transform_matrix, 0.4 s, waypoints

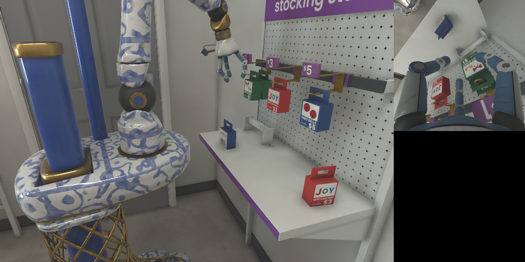R 466 106 301, 27 -3 -96, 95 20 26, 61, tips 0 -29 147, 38 22 147, -37 21 147. Base. Camera -79 -716 461, 39 84 -38, 90 -43 -2
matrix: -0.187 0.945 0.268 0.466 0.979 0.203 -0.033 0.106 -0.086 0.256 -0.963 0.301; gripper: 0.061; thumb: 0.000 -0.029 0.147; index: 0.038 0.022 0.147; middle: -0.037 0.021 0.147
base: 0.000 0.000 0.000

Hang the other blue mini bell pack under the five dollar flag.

matrix: -0.718 0.659 0.226 0.455 0.671 0.741 -0.028 0.106 -0.185 0.132 -0.974 0.269; gripper: 0.041; thumb: 0.000 -0.022 0.145; index: 0.023 0.013 0.144; middle: -0.024 0.014 0.144
